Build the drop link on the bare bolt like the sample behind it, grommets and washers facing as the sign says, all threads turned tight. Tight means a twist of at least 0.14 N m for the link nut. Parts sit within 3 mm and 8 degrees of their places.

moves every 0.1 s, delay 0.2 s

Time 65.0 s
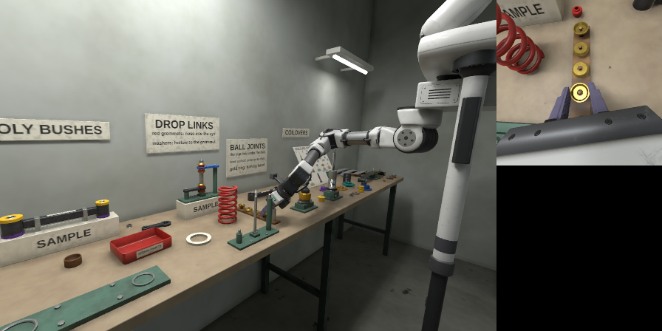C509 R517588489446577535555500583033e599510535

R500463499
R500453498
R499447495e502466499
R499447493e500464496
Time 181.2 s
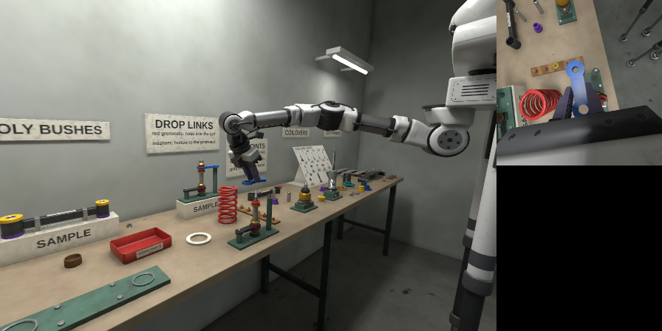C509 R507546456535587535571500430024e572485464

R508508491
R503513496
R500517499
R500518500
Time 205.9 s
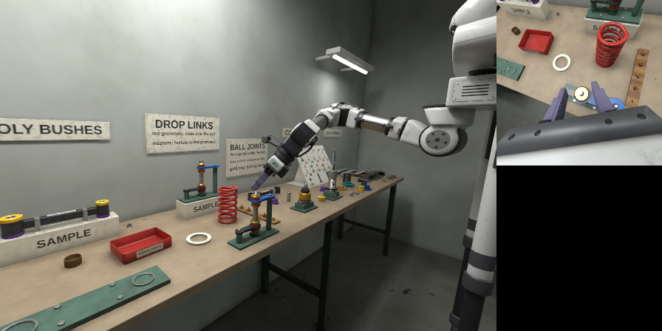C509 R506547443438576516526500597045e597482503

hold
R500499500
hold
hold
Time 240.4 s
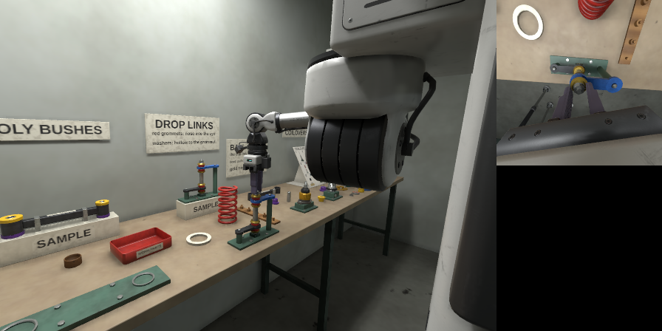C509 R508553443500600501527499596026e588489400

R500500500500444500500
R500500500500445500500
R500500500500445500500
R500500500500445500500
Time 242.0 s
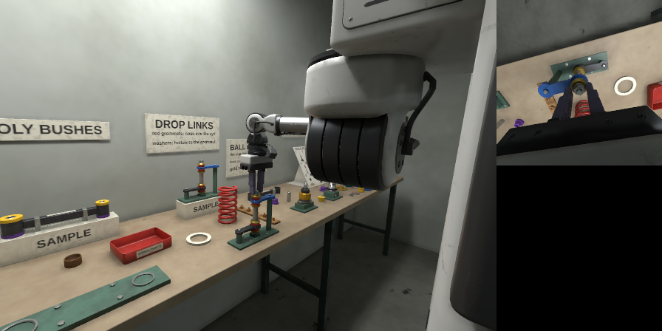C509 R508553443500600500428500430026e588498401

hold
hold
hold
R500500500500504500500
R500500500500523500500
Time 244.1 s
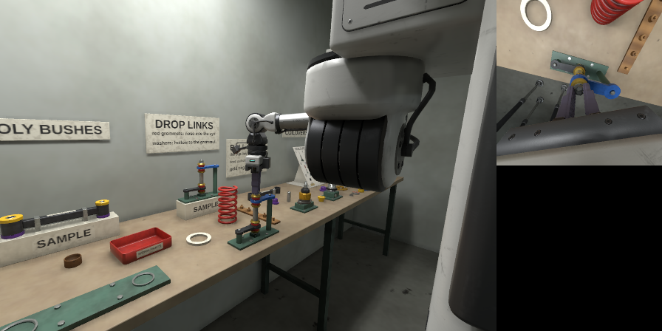C509 R507554443500600500546500589016e587488400

R501500499500555499500
R501500499500555499500
R501500499500555499500e499492499
R501500499500556500500
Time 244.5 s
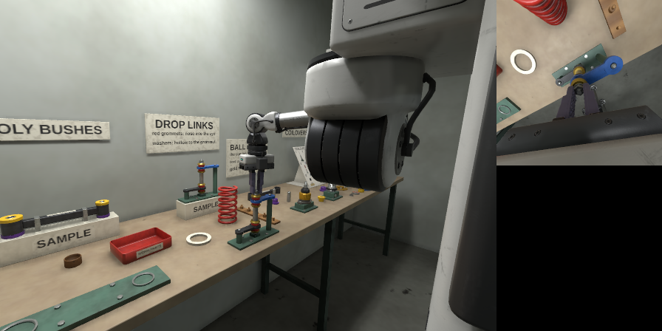C509 R507554443500600500596500528016e586484400

R501500499500556500500
R501500499500555499500
R501500499500555499500
R501500499500555500500
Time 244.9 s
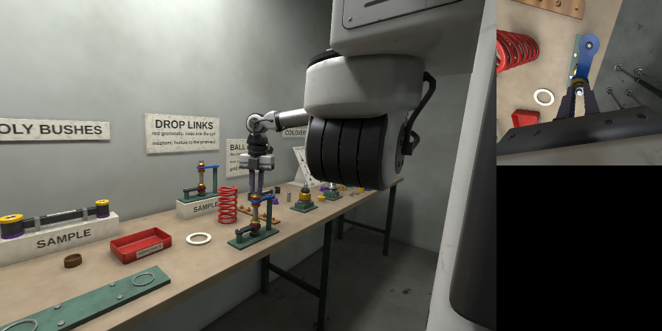C509 R508554443500600500591500458016e586482399

R500500499500552500500
R500500499500533499500
R500500499500513499500
hold
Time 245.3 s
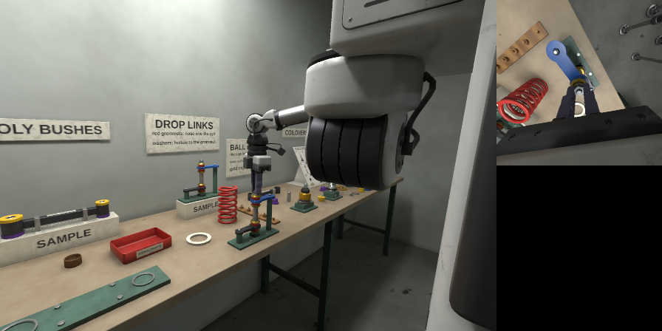C509 R508554443500600500529501404016e584476398

hold
R500500499500500500510
hold
hold
hold
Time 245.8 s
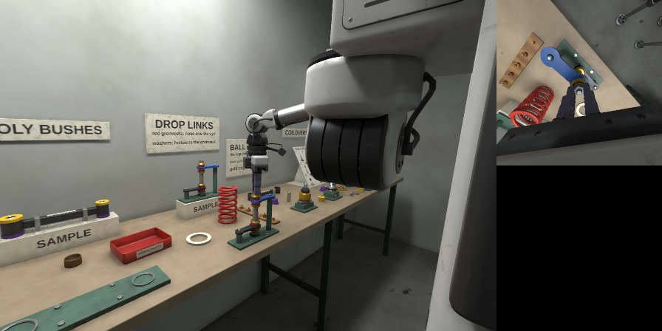C509 R508554443500600501524501403016e584475398

R500500500500496500500
R500500500500477500500e503509501
R500500500499457500500
R500500500499447500500
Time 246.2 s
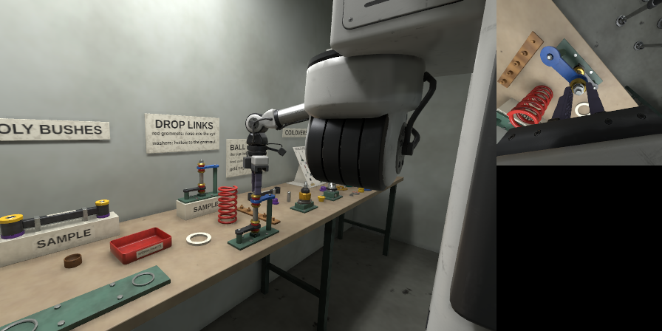C509 R508554443500600501529500404026e584475398

R500500501500445500500
R500500500500444500500
R500500500500444500500
R500500500500445500500
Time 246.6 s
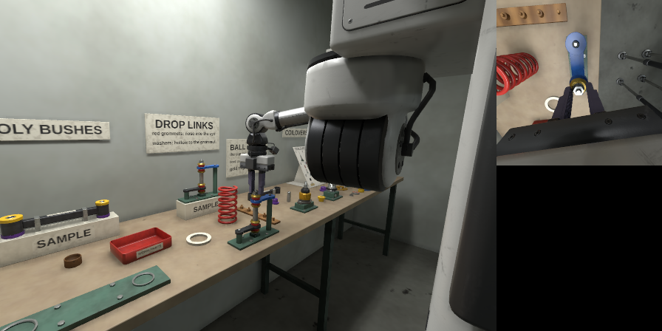C509 R508554443500600500592500460026e586482399

R500500500500445500500
R500500500500445500500
R500500500499445500500
R500500500499444500500
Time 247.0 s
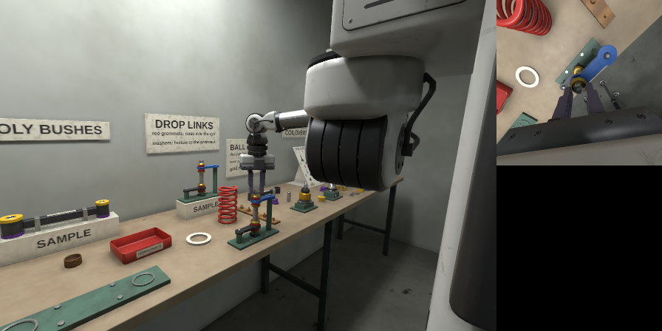C509 R508554443500600501592499538026e587486400

R500500500500444500500
R500500500500445500500
R500500500500445500500
R500500500500444500500
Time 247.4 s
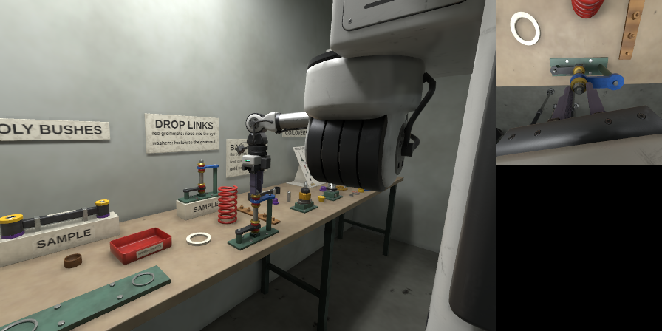C509 R508554443500600500536499593026e587489400

R500500500500444500500
R500500500499445500500e500510502
R500500501499445500500
R500500500500445500500
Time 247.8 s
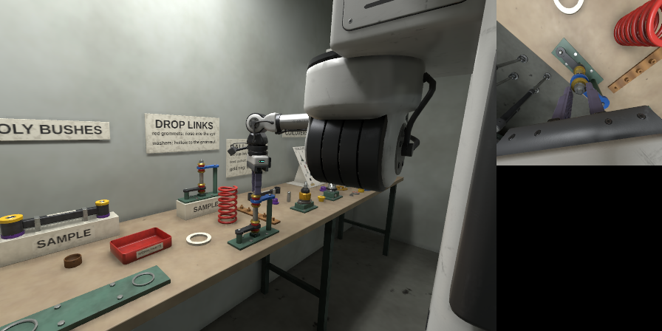C509 R508554443500600501467499594026e588491400

R500500500500445500500
R500500500500444500500
R500500500500444500500
R500500500500445499500
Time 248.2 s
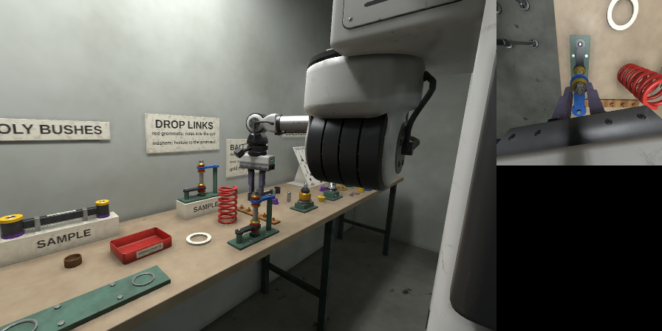C509 R508554443500600500405500533026e588495401

R500500500500445499500
R500501500499445500500
R500501500499448500500
R500500500500467500500
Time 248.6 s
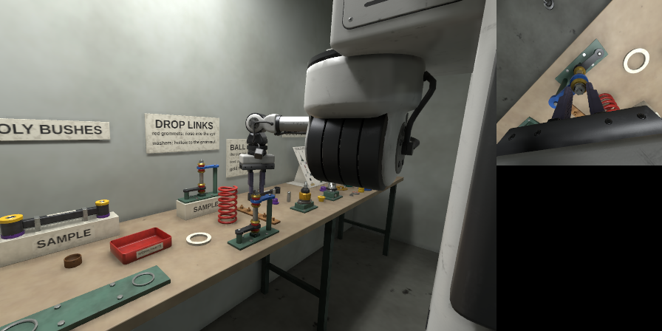C509 R508554443500600500411500455026e588497401

R500499500500487500500
hold
R500500500500500500474
hold
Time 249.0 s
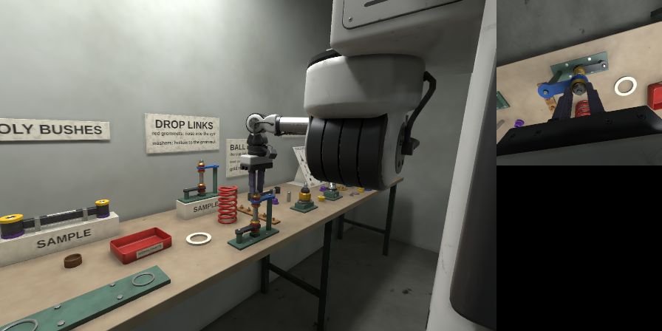C509 R508554443500600500428500430026e588497401

hold
hold
hold
hold
R500500500500504500500
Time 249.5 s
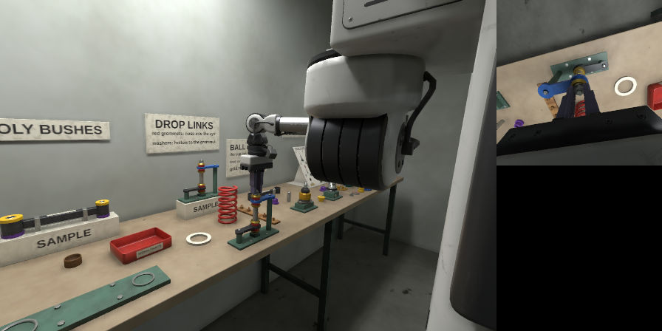C509 R508554443500600500428500430016e588497401

R500500500500522500500
R500500500500543500500e500500500
R500500500500553500500
R500500500501555500500
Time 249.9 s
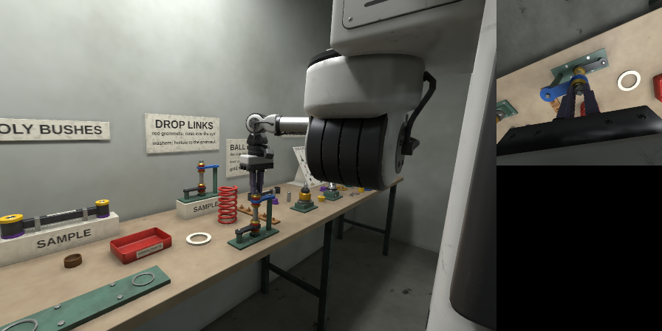C509 R508554443500600500410500456016e588497401

R500500500501556500500
R501500501500556500500
R501500500500555500500
R501500500500555500500
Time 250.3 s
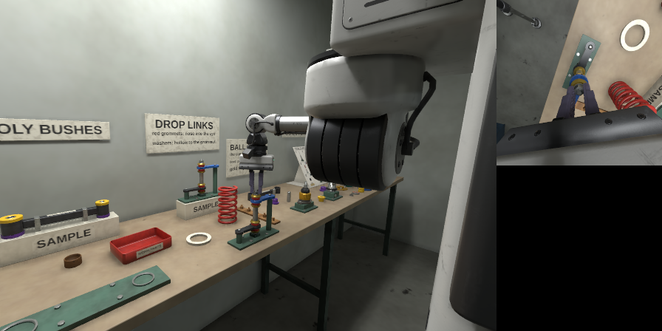C509 R507554443500600500406500534016e588495401

R501500500500556500500
R501500500500556499500
R501500500500555499500
R502500500500555499500e500495499
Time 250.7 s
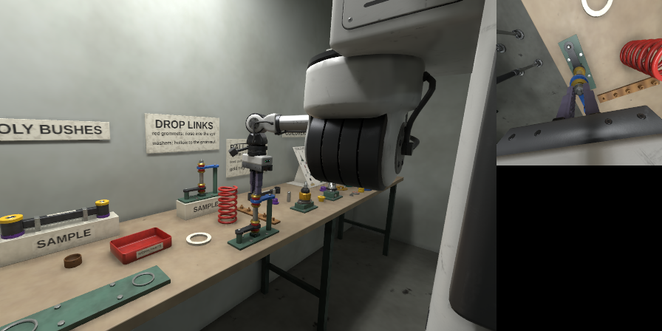C509 R507554443500600500459500591016e588492401

R502500500501556500500
R502500499501556499500
R502500499500556499500
R502500499500555499500
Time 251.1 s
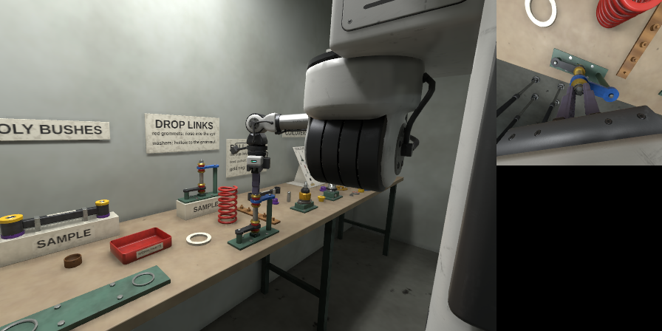C509 R507554443499600501528500596016e588491400

R502500499500555500500
R501500499500555500500
R501500499500556500500
R501500498500556500500e499493499
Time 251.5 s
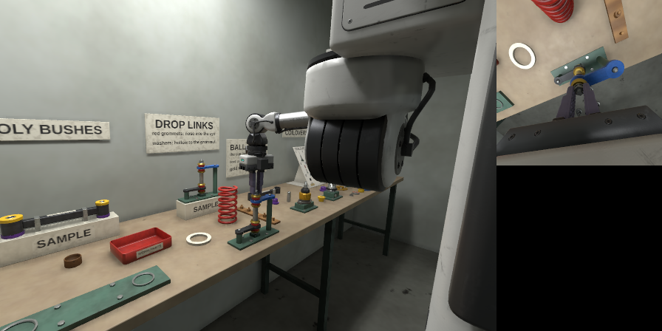C509 R507554444500600501593500537016e587486400

R501500498500555500500
R501500498499555500500
R501500498499556500500
R501500499500556500500
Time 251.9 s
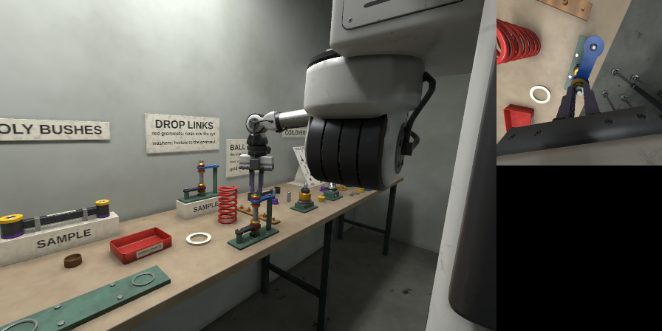C509 R508554444500600501591500459016e586482399

R500500499500555500500
R500500499500551500500
R500500499500533500500
R500500499500513500500
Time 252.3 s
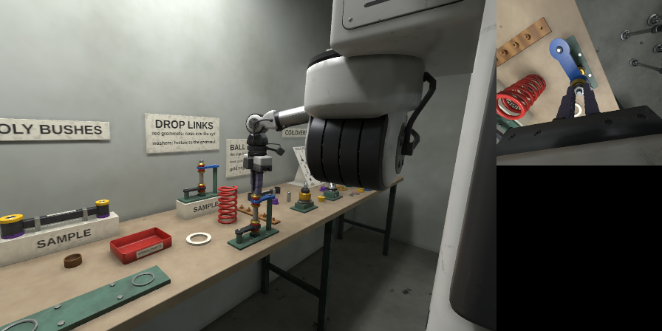C509 R508554443500600501535501406016e585477399

hold
hold
R500500499500500500510
hold
hold
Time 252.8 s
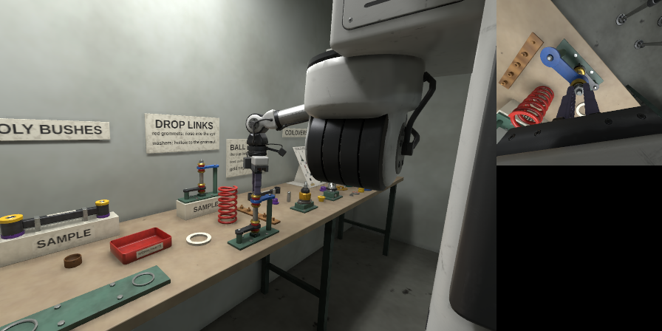C509 R508554443500600501524501403016e584476398

hold
R500500500500499500500
hold
R500500500500496500500
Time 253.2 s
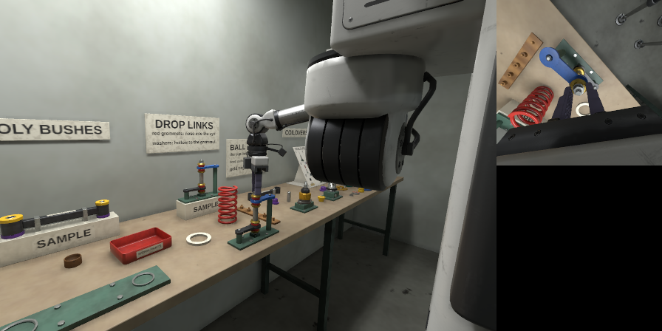C509 R508554443500600501524501403026e584476398

R500500500500478500500
R500500500500457500500e504513502
R500500500499447500500
R500500500499445500500
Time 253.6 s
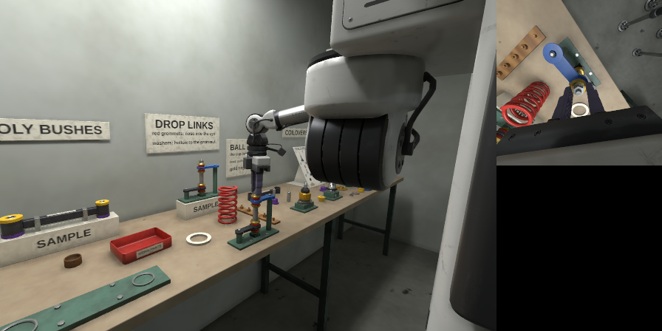C509 R508554443500600501544501410026e585477399

R500500500500444500500
R500500500500444500500
R500500500500445500500
R500500501500445500500
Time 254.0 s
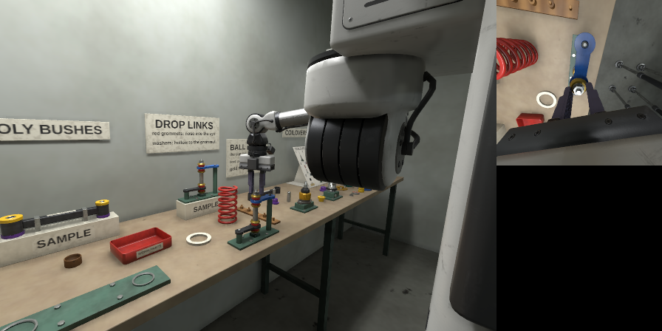C509 R508554443500600500595500470026e586483399

R500500500500445500500
R500500500500444500500
R500500500500444500500
R500500500500445500500
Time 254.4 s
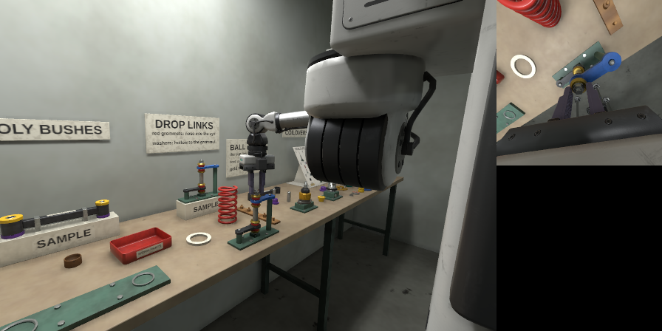C509 R508554443500600500583500556026e587487400

R500500500499445500500e500510502
R500500500499445500500
R500500500500444500500
R500500500500444500500
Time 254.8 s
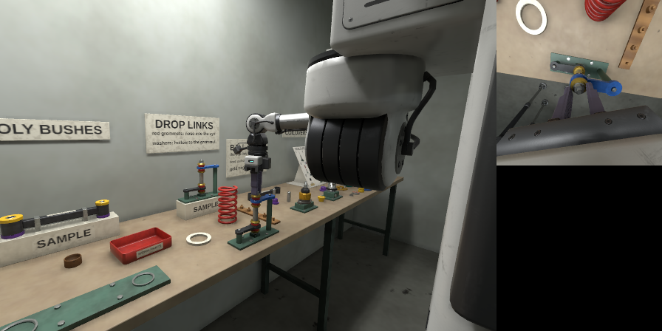C509 R508554443500600500517500599026e588491401

R500500500500445500500
R500500500500445500500
R500501500500445500500
R500500500500445500500
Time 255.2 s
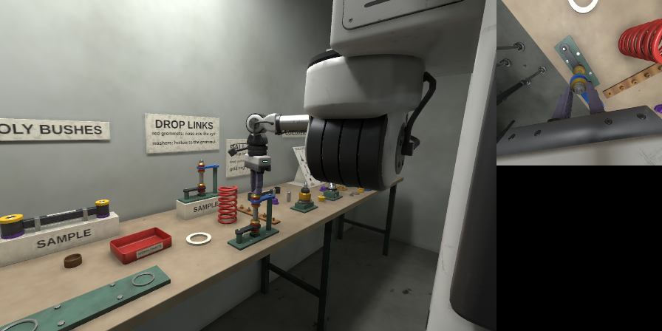C509 R508554443500600500449500586026e588493401

R500500500500444499500
R500500500500444499500
R499500500499445500500
R500500500499445500500
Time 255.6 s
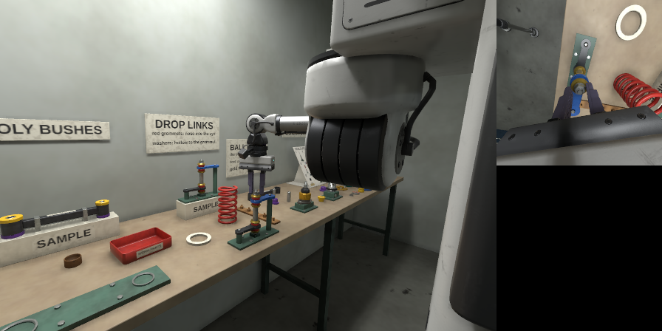C509 R508554443500600501403500523026e588495401

R500500500499444500500e500508501
R500500500500448500500
R500500500500467500500
hold
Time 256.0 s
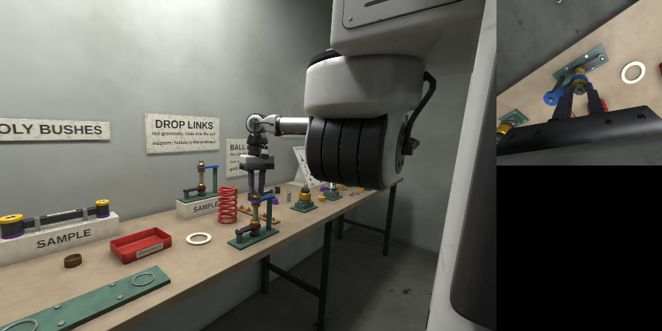C509 R508554443500600500421500439026e588498401

R500500500500498500500
R500500500500500500474
hold
hold
hold
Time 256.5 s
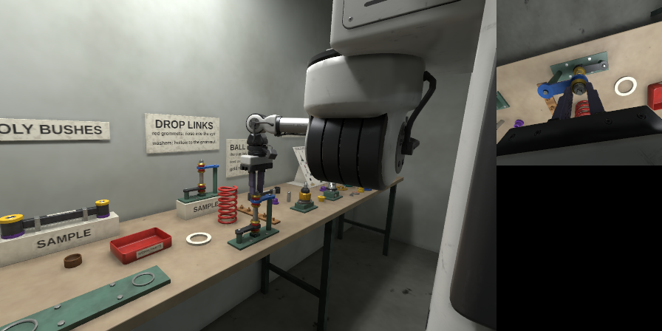C509 R508554443500600500428500430026e588498401

hold
hold
R500500500500504500500
R500500500500522500500
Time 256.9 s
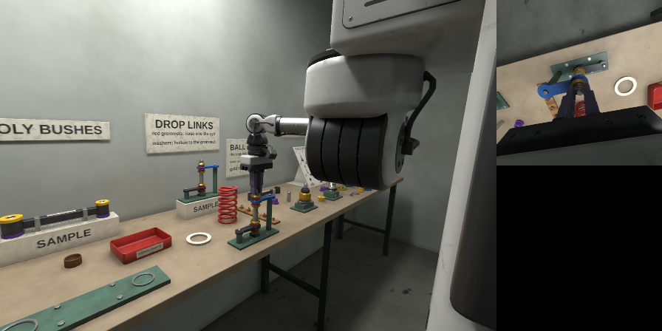C509 R508554443500600500428500430016e588498401

R500500500500542500500
R500500500501553500500
R500500500501555500500
R500500500500556500500
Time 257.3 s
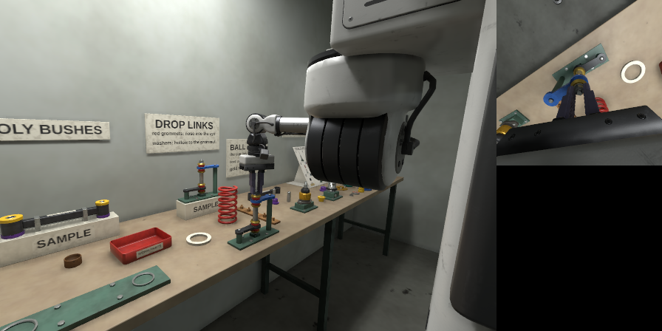C509 R508554443500600500403500474016e588497401

R501500500500556500500
R501500500500556500500
R501500500500555500500e499497500
R501500500500555500500
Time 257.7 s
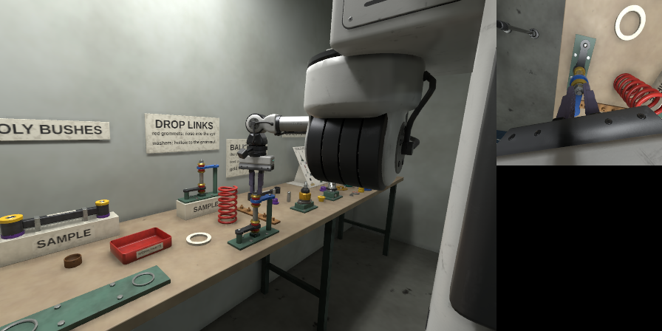C509 R507554443500600500415500552016e588494401

R501500500500556500500
R501500500500556500500
R501500500500555499500
R502500500500555499500
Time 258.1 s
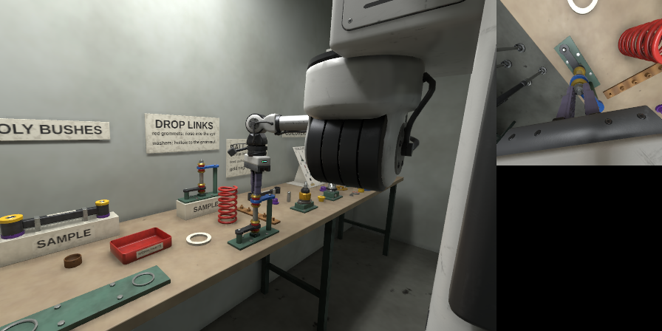C509 R507554443500600500468500595016e588493401

R502500499501556499500
R502501499501556499500e500495499
R502501499500555500500
R501501499500555500500
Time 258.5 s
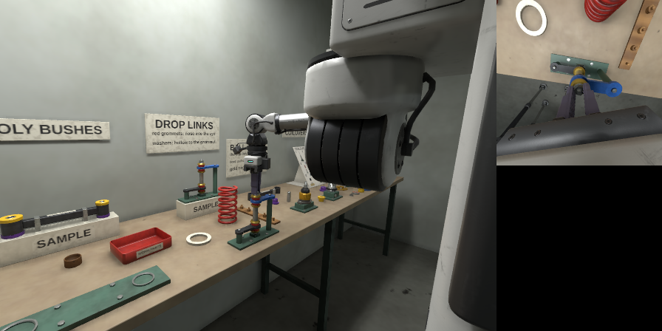C509 R507554443500600501555499584016e587489400

R501501499500556500500
R501501499500556500500
R501501499499556500500
R501501499499556500500
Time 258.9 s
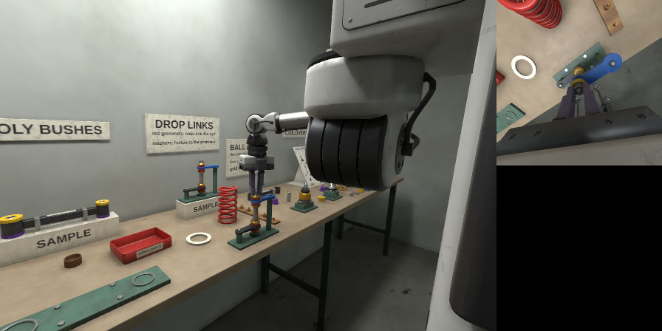C509 R507554444500600501598500519016e587486400

R501501499500556499500
R501501499500556499500
R501501499500553500500e498492499
R501501499500534500500
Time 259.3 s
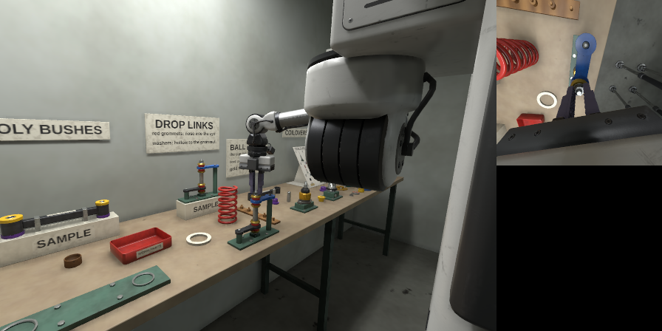C509 R508554444500600501587500451016e586483399

R500500499499514500500
hold
hold
R501500499500500499527
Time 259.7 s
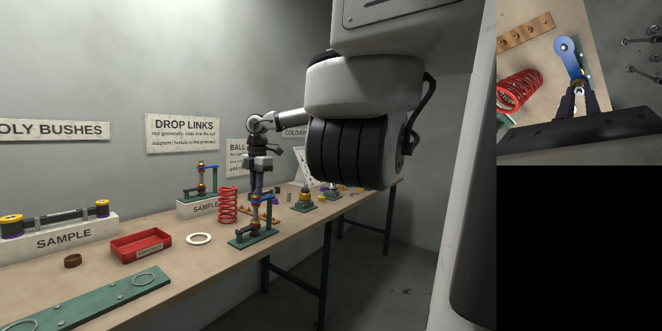C509 R508554443500600500561500421018e586480399

hold
hold
hold
hold
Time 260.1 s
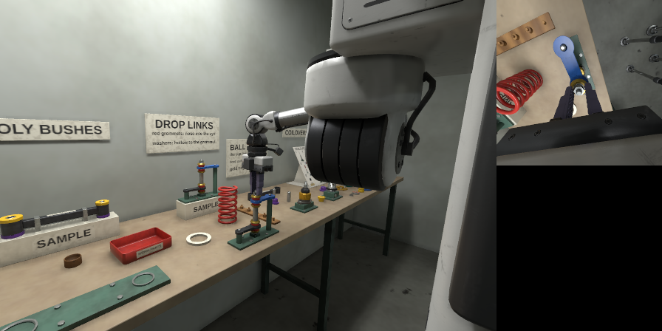C509 R508554443501600500561500421036e585480399

hold
R499498500500500500525
R499489500
R500477499
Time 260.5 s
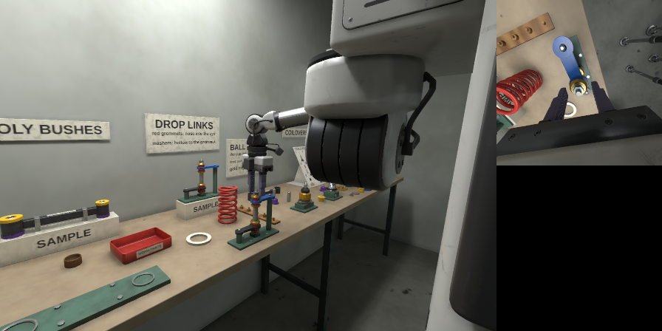C509 R508554443501600500561500421059e585480399

R502464492e506486490
R504457482e512494488
R506463470e517496484
R507475463
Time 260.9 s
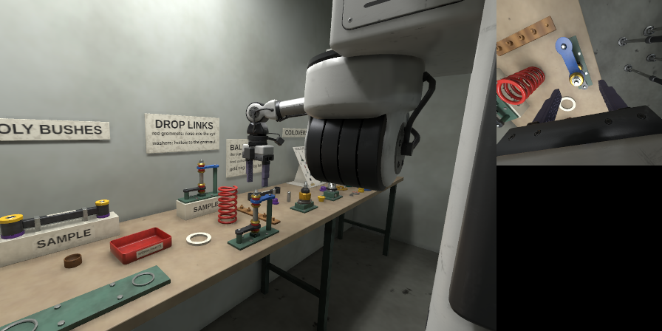C509 R509540440500600501561500421070e588476396

R506487468
R505494478
R502499489
hold
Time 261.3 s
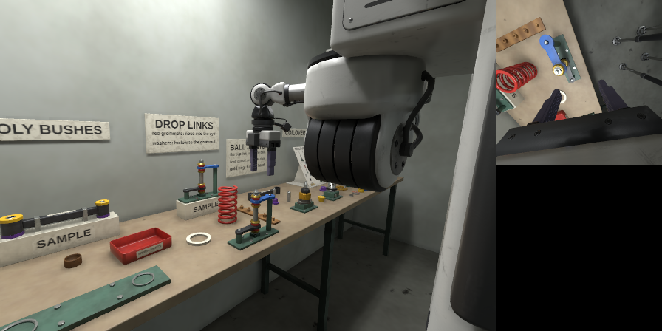C509 R512533427501600501561500421070e594473389

hold
R500500500
hold
hold
